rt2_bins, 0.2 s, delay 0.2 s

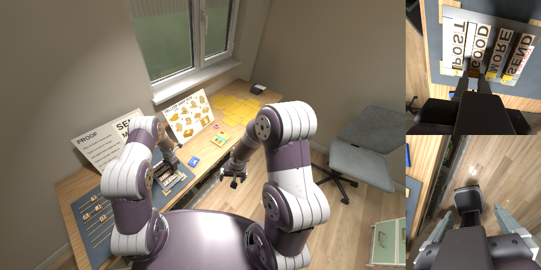R 330 -117 179, 0 0 -100, 0 -100 0, 94. L 431 225 68, -1 0 -100, 64 77 -1, 24. Base. Camera 21 7 852, 67 5 -74, 8 -100 0

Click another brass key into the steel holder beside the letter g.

0 128 128 128 128 128 128 0 128 128 124 128 128 128 222 128 128 128
